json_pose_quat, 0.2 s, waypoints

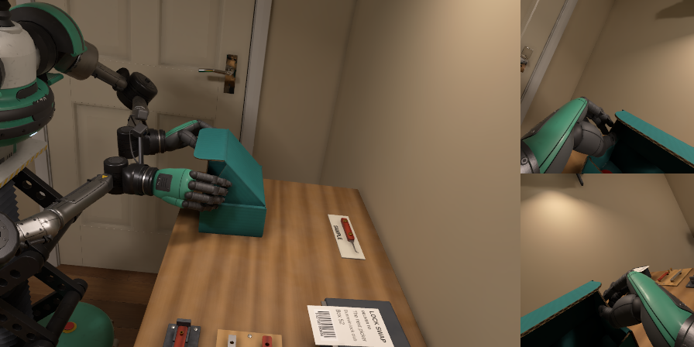R 539 -103 115, 90 34 -26, 42 -80 42, 0, tips 18 39 124, 21 58 127, 4 50 124, -13 48 121, -28 49 110. L 516 98 122, 93 -27 -26, -36 -83 -42, 8, tips 18 -37 123, 21 -64 128, 5 -55 124, -13 -51 121, -27 -53 109. Base. Camera 567 -893 532, 5 90 -43, 99 0 12
{"right": {"position": [0.539, -0.103, 0.115], "rotation": [0.027, 0.728, 0.314, 0.609], "gripper": 0.000, "thumb": [0.018, 0.039, 0.124], "index": [0.021, 0.058, 0.127], "middle": [0.004, 0.050, 0.124], "ring": [-0.013, 0.048, 0.121], "little": [-0.028, 0.049, 0.110]}, "left": {"position": [0.516, 0.098, 0.122], "rotation": [0.053, -0.741, 0.284, -0.606], "gripper": 0.008, "thumb": [0.018, -0.037, 0.123], "index": [0.021, -0.064, 0.128], "middle": [0.005, -0.055, 0.124], "ring": [-0.013, -0.051, 0.121], "little": [-0.027, -0.053, 0.109]}, "base": [0.000, 0.000, 0.000]}

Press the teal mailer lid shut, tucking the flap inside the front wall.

{"right": {"position": [0.539, -0.102, 0.113], "rotation": [0.029, 0.729, 0.319, 0.605], "thumb": [0.012, 0.044, 0.122], "index": [0.020, 0.047, 0.123], "middle": [0.004, 0.049, 0.124], "ring": [-0.013, 0.047, 0.121], "little": [-0.028, 0.050, 0.110]}, "left": {"position": [0.476, 0.098, 0.132], "rotation": [0.053, -0.740, 0.285, -0.607], "gripper": 0.026, "thumb": [0.016, -0.027, 0.125], "index": [0.021, -0.070, 0.127], "middle": [0.005, -0.065, 0.125], "ring": [-0.013, -0.066, 0.122], "little": [-0.027, -0.069, 0.109]}}
